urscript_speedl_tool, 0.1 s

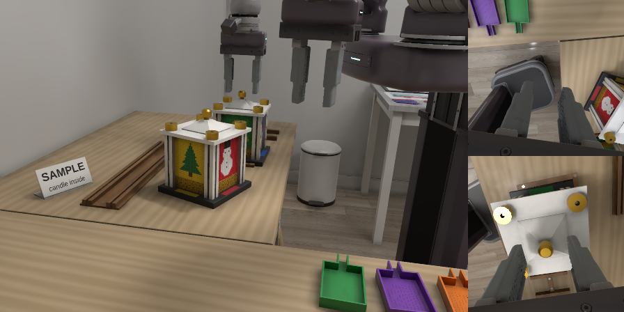R 24 150 945, 0 100 0, -98 0 20, 50. L 112 97 562, 0 100 0, -90 0 44, 32. Base. Camera 314, 1 32 95, 100 -3 0

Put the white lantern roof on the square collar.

speedl(in_tool([-0.123, 0.034, -0.123, 0.00, 0.00, 0.00]), a=5) # right
rq_move(85) # right
speedl(in_tool([0.000, -0.004, 0.000, 0.00, 0.00, 0.00]), a=5) # left
rq_move(169) # left
set_base([0.000, 0.000, 0.00])
